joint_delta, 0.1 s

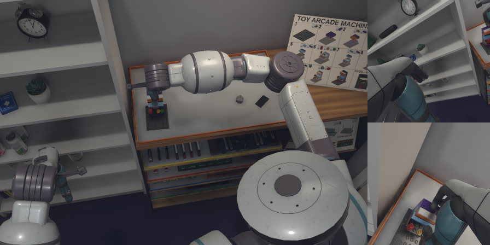R joints 138 20 -89 93 70 -98 95, 803 54 125, -9 4 -100, 90 -42 -10, 27, tips 24 25 134, 25 91 133, 9 54 93. L joints 53 92 21 120 92 -89 31, 559 472 275, 0 0 -100, -100 0 0, 119, tips 21 14 152, 30 -130 154, 6 -130 154. Torso joints 266. Camera 28 340 1183, 49 -26 -83, -47 -88 0

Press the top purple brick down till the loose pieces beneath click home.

R492500499495506504495503t500500500i499505505m500500499 L497504498498502505499500
